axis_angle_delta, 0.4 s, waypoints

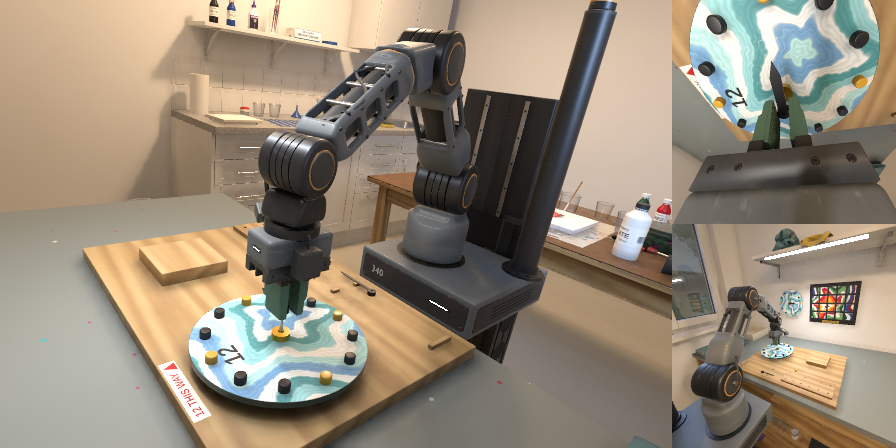R 560 121 99, 0 0 -100, -100 2 0, 15. Base. Camera 858 517 393, -64 -69 -33, -75 65 12

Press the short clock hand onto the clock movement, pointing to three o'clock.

position: 0.0 0.0 -1.0; rotation: 0.03 0.03 -1.00 0.7; gripper: 0.0
base: 0.0 0.0 0.1
